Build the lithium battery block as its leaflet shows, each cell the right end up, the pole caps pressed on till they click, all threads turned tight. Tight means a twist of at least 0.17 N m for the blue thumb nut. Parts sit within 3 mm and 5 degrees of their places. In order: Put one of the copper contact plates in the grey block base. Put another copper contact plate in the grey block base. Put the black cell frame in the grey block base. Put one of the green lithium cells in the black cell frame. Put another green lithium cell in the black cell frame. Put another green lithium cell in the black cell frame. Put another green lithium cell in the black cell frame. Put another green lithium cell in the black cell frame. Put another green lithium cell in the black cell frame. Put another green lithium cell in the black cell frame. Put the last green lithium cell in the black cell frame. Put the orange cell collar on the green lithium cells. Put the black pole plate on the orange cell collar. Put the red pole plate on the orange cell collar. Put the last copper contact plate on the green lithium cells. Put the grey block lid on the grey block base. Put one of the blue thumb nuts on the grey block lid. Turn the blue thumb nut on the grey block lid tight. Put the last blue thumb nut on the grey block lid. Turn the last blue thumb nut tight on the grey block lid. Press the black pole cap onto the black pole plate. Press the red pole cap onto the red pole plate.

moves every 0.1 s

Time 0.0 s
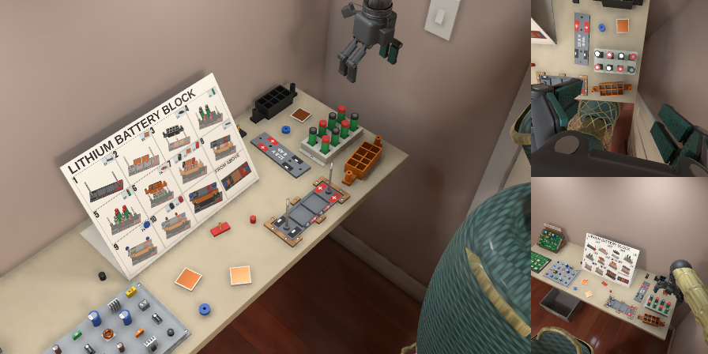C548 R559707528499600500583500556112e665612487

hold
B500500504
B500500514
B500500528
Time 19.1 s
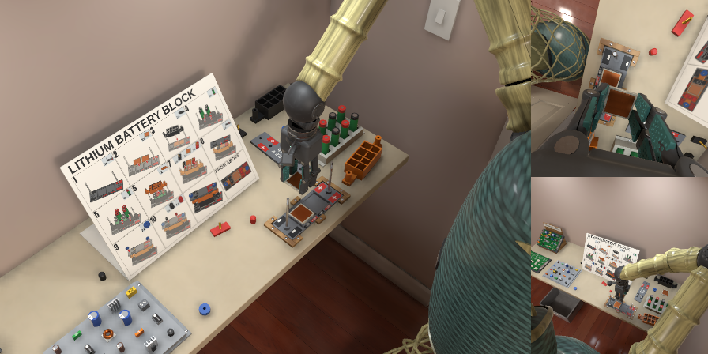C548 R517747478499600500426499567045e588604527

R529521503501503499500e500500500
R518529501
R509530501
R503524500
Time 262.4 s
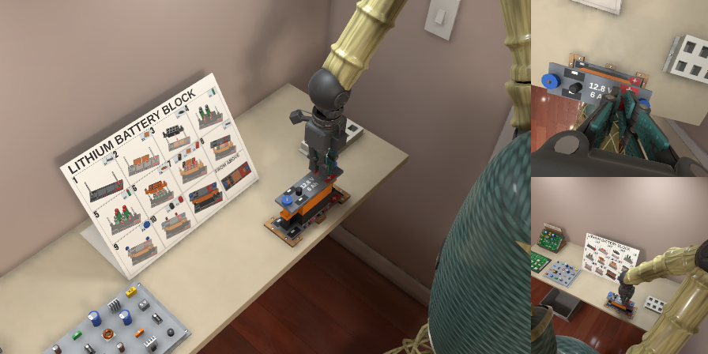C548 R531742481500600500571500570009e596588512

R500505500
hold
hold
hold
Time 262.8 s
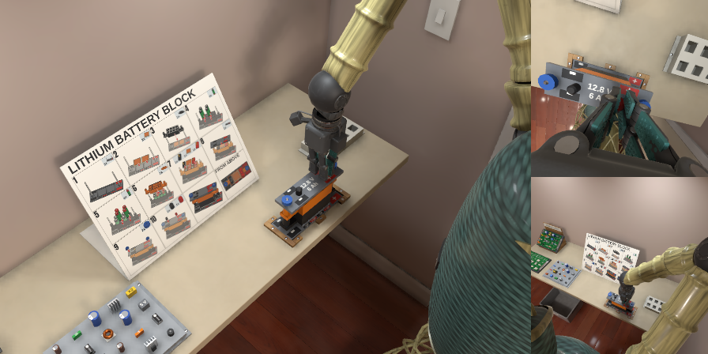C548 R531743481500600501571500570009e595588512

R500505500
R500509500
R500508499
R500505499e495503501
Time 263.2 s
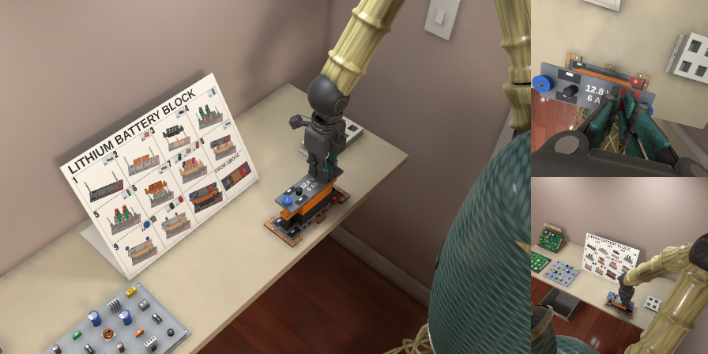C548 R531746481500600501571500570009e592589511

R500504500
hold
hold
R500501500
R500499500
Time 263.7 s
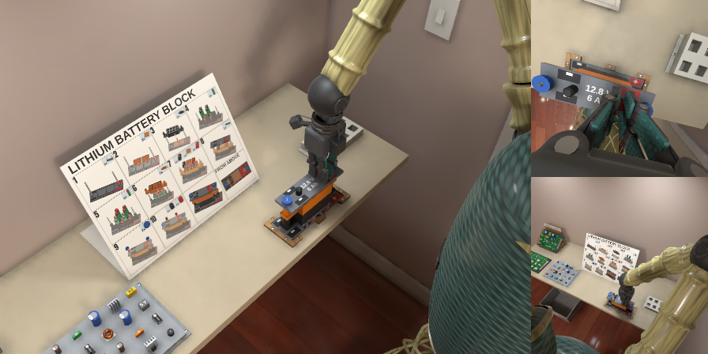C548 R531746481500600500571500570009e592589512

R500498500
hold
hold
R500500499
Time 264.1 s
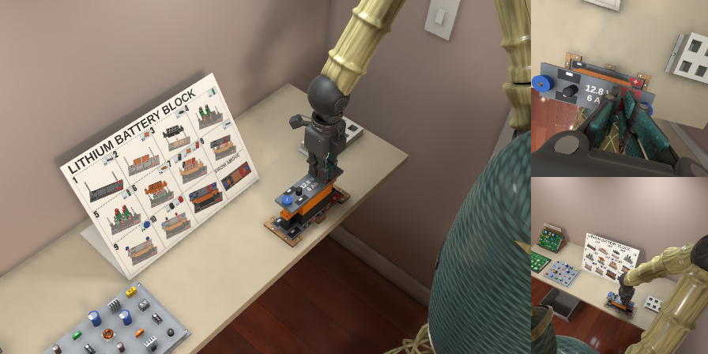C548 R531745481500600500571500570009e592589512

hold
hold
hold
R500500500500500500513
hold
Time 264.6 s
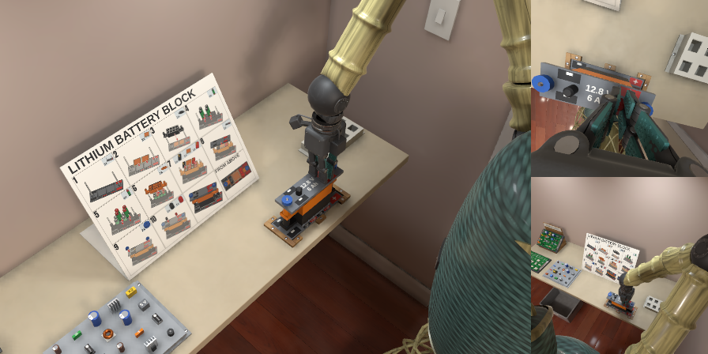C548 R531746481500600500571500570009e592589512

hold
hold
R500494500500500500522
R500482499
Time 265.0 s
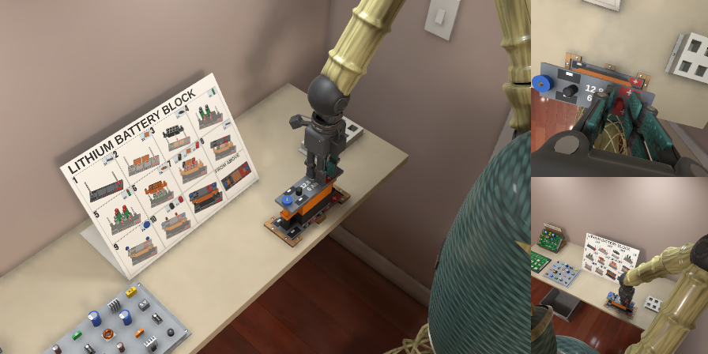C548 R531745481500600500571500570034e593589512

R500468499500500500540e532493505
R501455500500500500540e544492507
R500450500500500500534e547493506
R499454500e540494503
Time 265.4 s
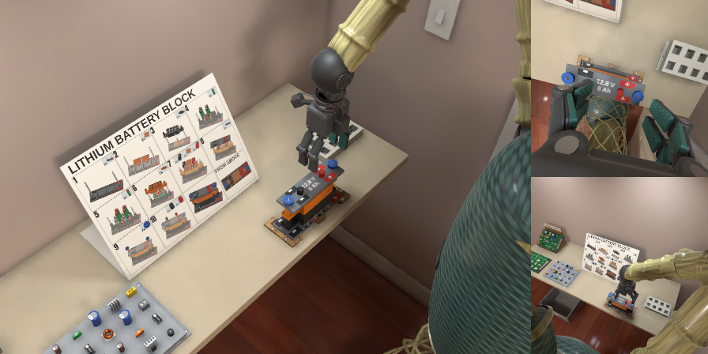C548 R531727481499600500571500571091e610586514

R499463499e530496501
R499474499e519498501
R500485500e510499501
Re504500500
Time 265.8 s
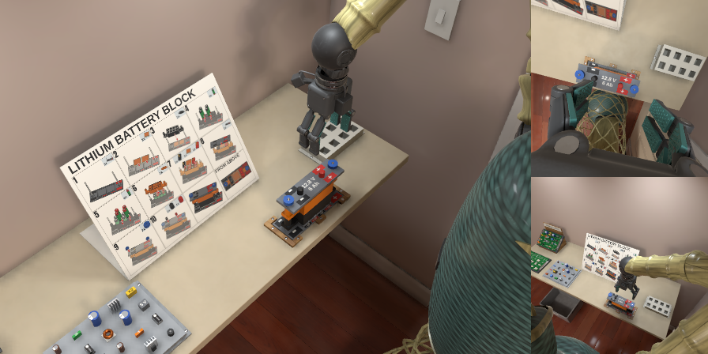C548 R531715481500600500571500571090e620584515

hold
hold
hold
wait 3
R499500499
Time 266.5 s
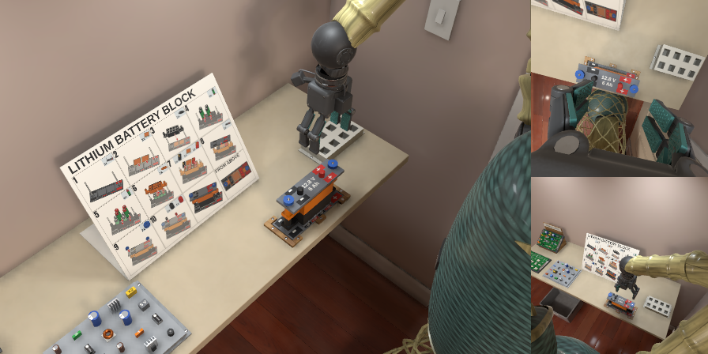C548 R531715481500600500571500571090e620584515

hold
hold
hold
hold
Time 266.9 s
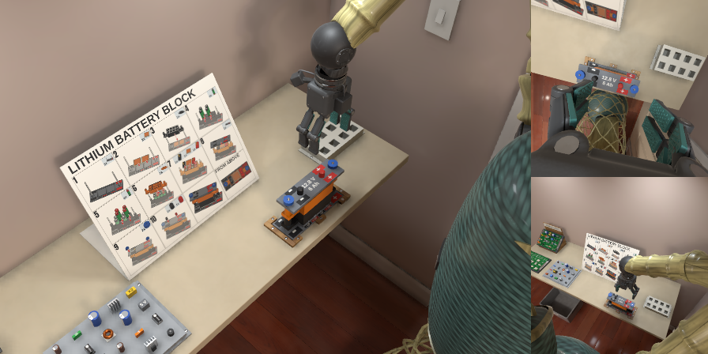C548 R531715481500600500571500571090e620584515

hold
hold
hold
hold
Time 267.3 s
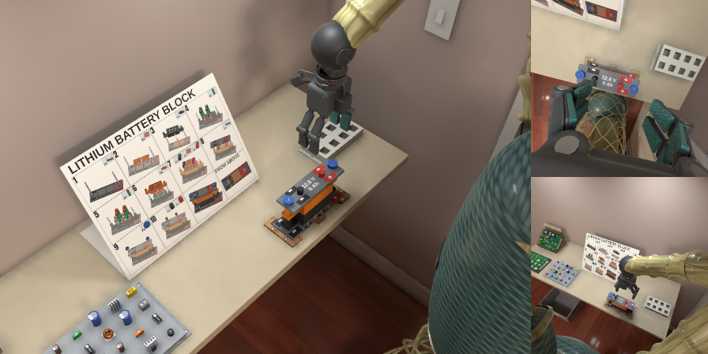C548 R531715481500600500571500571090e620584515

hold
hold
hold
hold
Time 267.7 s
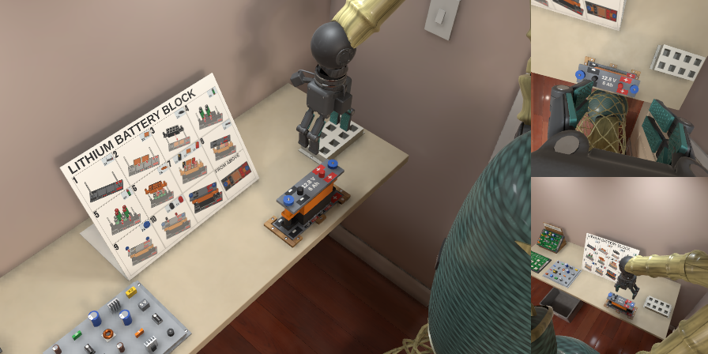C548 R531715481500600500571500571090e620584515

done
